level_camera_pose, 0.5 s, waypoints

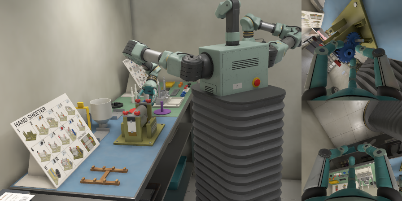R 554 400 2039, 0 100 0, -90 0 -43, 30, tips 0 -19 147, 21 13 147, -21 12 147. L -60 553 1815, -20 65 -74, 17 76 62, 42, tips 0 19 146, 31 -13 149, -31 -13 149. Base. Camera 669, -2 28 96, 100 7 0
R638600760500600500410500457030t500500500i500500500m500500500 L485638704480565426517576562042t500500500i500500500m500500500 B500500500

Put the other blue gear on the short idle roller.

R639600760500600500410500457030m499500499 L484638701480565426517576562027t500499500i486501497m514502497
